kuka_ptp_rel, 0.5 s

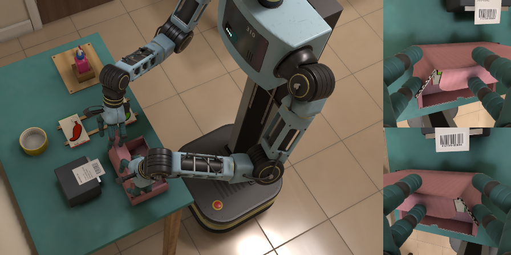R joints 20 1 -22 93 19 -88 119, 524 -47 175, 28 32 -91, -2 -94 -34, 48, tips 19 -32 131, 19 32 131, -19 36 131, -19 -31 131. L joints 25 16 -25 92 37 -85 116, 533 104 175, 24 -34 -91, -8 -94 33, 47, tips 18 32 131, 19 -32 131, -19 -36 131, -19 31 131. Torso joints 850. Base. Camera 757 658 1574, -30 -39 -87, -86 51 7

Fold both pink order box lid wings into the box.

R: PTP_REL {A1 -2.02, A2 1.70, A3 -1.16, A4 2.70, A5 3.82, A6 0.93, A7 -4.13}
R: GRIP(48.4)
R: SET_middle({middle_x 0.0, middle_y -2.7, middle_z 0.6})
R: SET_ring({ring_x 0.0, ring_y -1.6, ring_z -0.1})
L: PTP_REL {A1 -2.44, A2 1.12, A3 0.52, A4 2.58, A5 3.49, A6 0.41, A7 -5.21}
L: GRIP(47.6)
L: SET_middle({middle_x 0.0, middle_y 4.3, middle_z -0.1})
